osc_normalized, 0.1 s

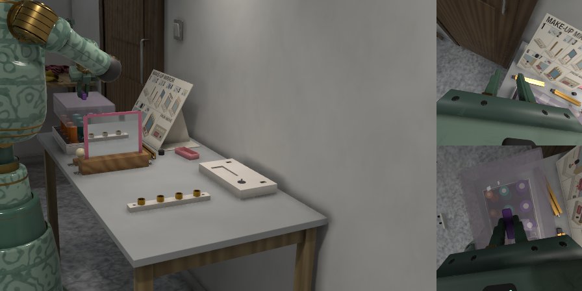R 418 176 208, 11 40 -91, 96 -28 0, 18. L 528 378 323, 68 0 -74, 0 -100 1, 34. Base. Camera -623 -1728 634, 66 70 -28, 73 -68 3

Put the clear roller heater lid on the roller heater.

[-0.005, 0.004, -0.010, 0.000, 0.000, 0.000, 0.81, 0.000, 0.000, 0.000, 0.000, 0.000, 0.000, 0.39, 0.000, 0.000, 0.000]
